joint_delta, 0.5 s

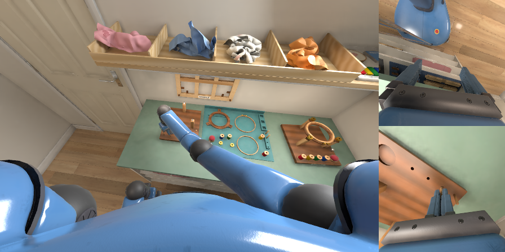R joints -37 43 45 0 -88 1, 549 139 901, -1 0 -100, -59 80 0, 7. L joints -3 -46 136 0 -90 3, 161 212 877, 0 0 -100, 0 100 0, 94. Torso joints 752. Base. Camera 101 0 1665, 55 0 -84, 0 -100 0

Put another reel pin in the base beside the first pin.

R500508462500530500493 B500500500
